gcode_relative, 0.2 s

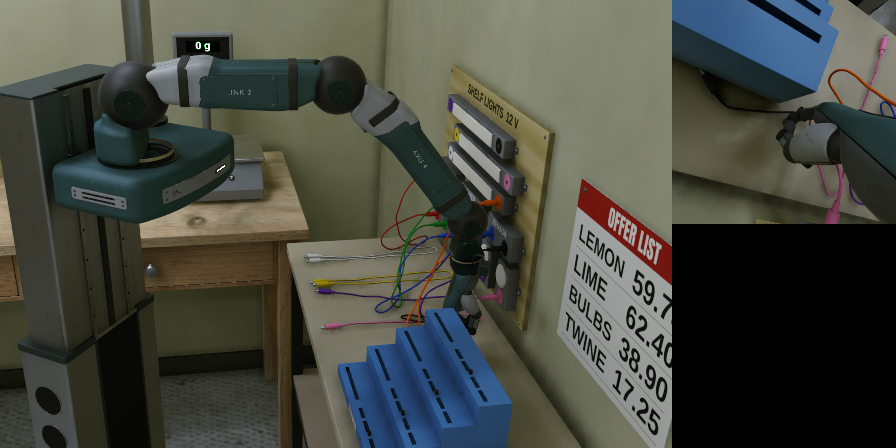R 628 293 56, 64 18 -75, -73 -17 -67, 0, tips 33 78 94, 29 110 121, 5 41 64. Base. Camera 879 -1002 854, -37 83 -41, 91 41 2

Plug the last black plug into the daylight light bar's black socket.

G91 G1 X0.1 Y0.0 Z-2.3
